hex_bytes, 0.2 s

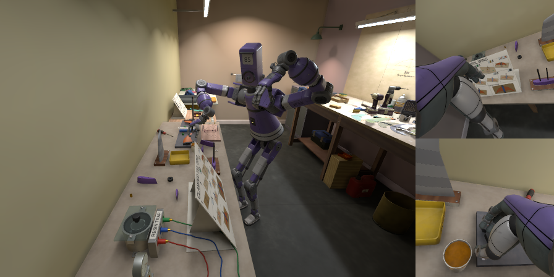R -111 589 1327, -11 94 -32, -95 0 33, 34, tips 15 23 124, 24 71 126, 6 71 126, -10 40 66. L 281 223 943, 0 100 0, 87 0 49, 96, tips 15 12 123, 21 -106 124, 4 -106 125, -13 -107 122. Base. Camera 698, 0 42 91, 100 -1 0

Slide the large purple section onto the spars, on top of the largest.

7A87D57EF89F81C62BA5D800800800800800800800800800800800800800800800800800800000800800800800800800800800800800800800800800800
